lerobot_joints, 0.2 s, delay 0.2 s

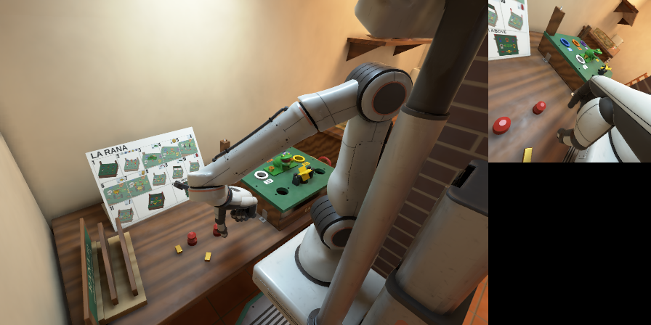R joints -55 -5 134 -57 92 110, 321 163 99, -3 -3 -100, 34 -94 1, 37, tips 22 26 176, 22 107 178, 9 62 105, -14 57 93, -30 56 84. Torso joints 386. Base. Camera -142 527 705, 64 -56 -52, -63 -77 5
{"j1.pos": -54.7, "j2.pos": -4.6, "j3.pos": 134.3, "j4.pos": -57.4, "j5.pos": 92.4, "j6.pos": 110.4, "grip.pos": 27, "thumb_x.pos": 21.5, "thumb_y.pos": 25.8, "thumb_z.pos": 176.1, "index_x.pos": 21.6, "index_y.pos": 107.2, "index_z.pos": 178.1, "middle_x.pos": 8.7, "middle_y.pos": 61.8, "middle_z.pos": 105.1, "ring_x.pos": -14.0, "ring_y.pos": 57.1, "ring_z.pos": 93.3, "little_x.pos": -30.0, "little_y.pos": 55.8, "little_z.pos": 84.4, "t1.pos": 385.8, "forward.pos": 0.0, "left.pos": 0.0, "turn_left.pos": 0.0}

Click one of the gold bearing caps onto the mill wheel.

{"j1.pos": -62.3, "j2.pos": -1.5, "j3.pos": 134.2, "j4.pos": -58.7, "j5.pos": 83.4, "j6.pos": 110.9, "grip.pos": 27, "thumb_x.pos": 21.5, "thumb_y.pos": 25.3, "thumb_z.pos": 176.3, "index_x.pos": 21.5, "index_y.pos": 107.7, "index_z.pos": 178.0, "middle_x.pos": 8.6, "middle_y.pos": 62.0, "middle_z.pos": 105.2, "ring_x.pos": -14.0, "ring_y.pos": 57.2, "ring_z.pos": 92.8, "little_x.pos": -29.9, "little_y.pos": 55.6, "little_z.pos": 84.2, "t1.pos": 385.8, "forward.pos": 0.1, "left.pos": 0.1, "turn_left.pos": 0.0}
